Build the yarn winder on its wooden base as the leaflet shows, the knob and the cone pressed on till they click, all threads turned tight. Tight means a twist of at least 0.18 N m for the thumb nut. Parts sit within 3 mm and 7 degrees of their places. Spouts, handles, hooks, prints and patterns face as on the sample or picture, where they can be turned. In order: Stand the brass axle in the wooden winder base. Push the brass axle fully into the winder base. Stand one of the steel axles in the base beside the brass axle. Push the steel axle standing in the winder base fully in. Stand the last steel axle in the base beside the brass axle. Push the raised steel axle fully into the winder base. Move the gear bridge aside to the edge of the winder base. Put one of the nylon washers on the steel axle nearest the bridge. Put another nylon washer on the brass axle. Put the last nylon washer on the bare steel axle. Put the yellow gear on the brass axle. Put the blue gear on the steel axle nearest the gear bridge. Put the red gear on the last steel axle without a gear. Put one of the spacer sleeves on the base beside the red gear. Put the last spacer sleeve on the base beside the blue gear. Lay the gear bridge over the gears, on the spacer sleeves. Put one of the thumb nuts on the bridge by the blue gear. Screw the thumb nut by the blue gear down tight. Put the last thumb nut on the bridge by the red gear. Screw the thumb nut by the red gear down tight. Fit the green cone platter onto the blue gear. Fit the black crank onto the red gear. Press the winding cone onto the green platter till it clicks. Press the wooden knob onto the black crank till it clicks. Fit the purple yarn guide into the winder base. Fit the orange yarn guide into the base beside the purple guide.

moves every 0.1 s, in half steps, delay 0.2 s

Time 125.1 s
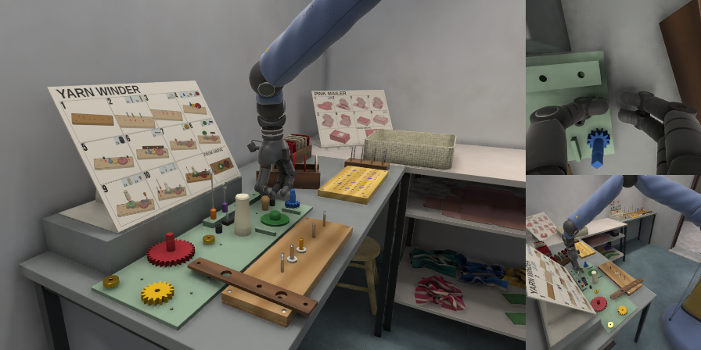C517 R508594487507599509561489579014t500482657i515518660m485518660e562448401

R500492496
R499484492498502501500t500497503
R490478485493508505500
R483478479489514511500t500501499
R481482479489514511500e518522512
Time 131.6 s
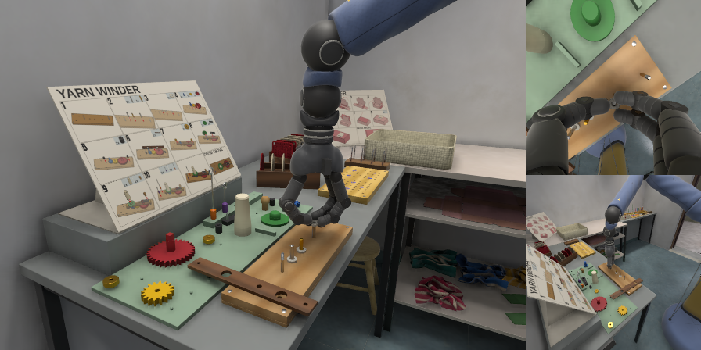C517 R527584420500600501596500529005t500483659i515510660m485511661e617439392

R501508497
R501510497
R501508497
R501508497500502500500
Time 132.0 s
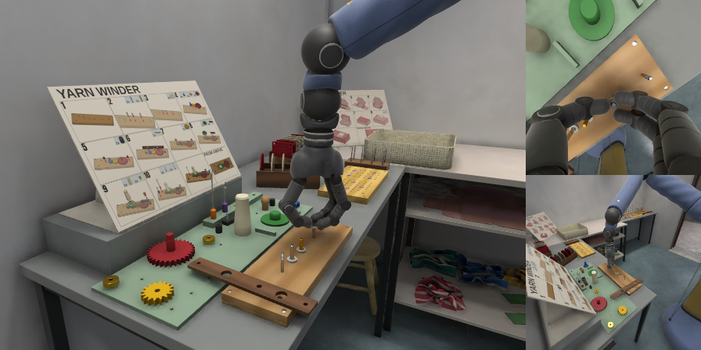C517 R527585420500600501596500529005t500483659i515510660m485511661e617440392

R501508497t500503499
R501508497
R501508497
R501508497
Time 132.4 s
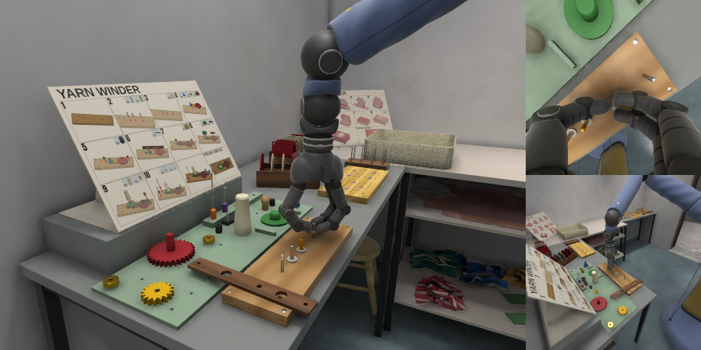C517 R527588420500600501596500528005t500483659i515510660m485511661e616442393

R501508497
R501508497
R501508497
R501506497
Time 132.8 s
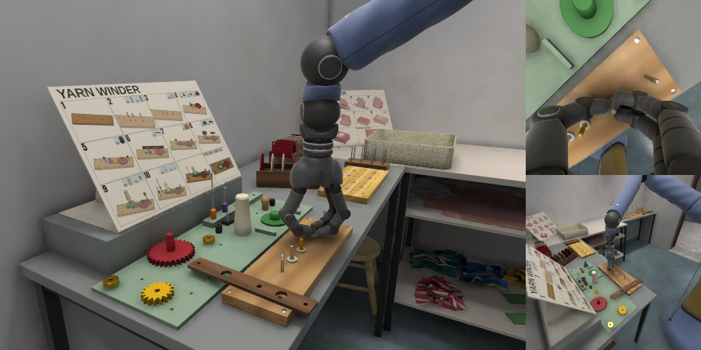C517 R527591420500600501596500528005t500483659i515510660m485511661e616443394

R501504497
R501496497
hold
hold
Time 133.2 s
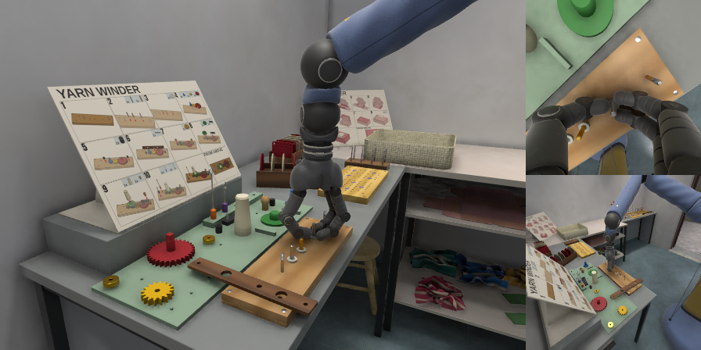C517 R527592420500600501596500528005t500483659i515510660m485511661e616444395

hold
hold
hold
Ri500499499m500498499
Rt500500499i500503499m500501499
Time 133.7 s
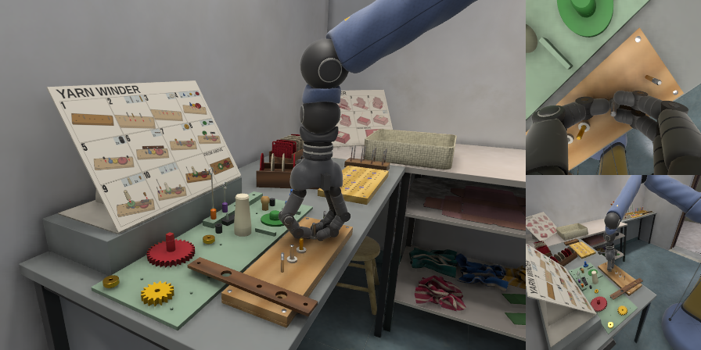C517 R527592420500600501596500528005t500483659i515510660m485511661e616444395

Rt500498500i500507500m500505500
Rt500497500i500508500m500506499
hold
Rm500503500
